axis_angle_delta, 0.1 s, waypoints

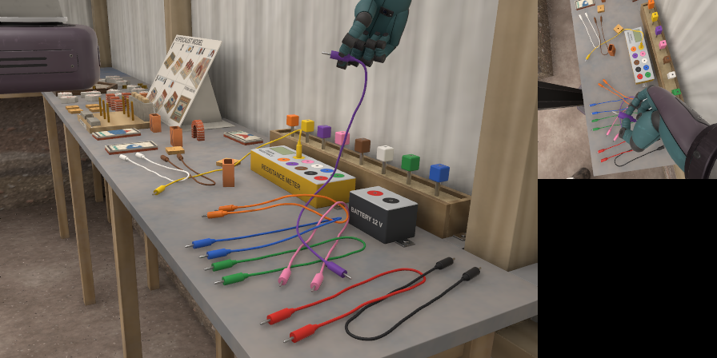R 479 -171 280, -69 -22 -69, 37 72 -59, 0, tips 19 35 106, 19 56 108, 6 45 62, -10 43 55, -22 42 50. Base. Camera 28 -824 352, 43 85 -31, 89 -45 1

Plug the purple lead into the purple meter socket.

position: 0.2 2.8 1.0; rotation: -0.05 0.19 -0.98 28.4; gripper: 0.1; thumb: 0.1 1.0 -0.5; index: 0.2 -0.9 -0.5; middle: 0.0 0.0 0.0; ring: 0.0 0.0 0.0; little: 0.0 0.0 0.0
base: 0.0 0.0 0.0
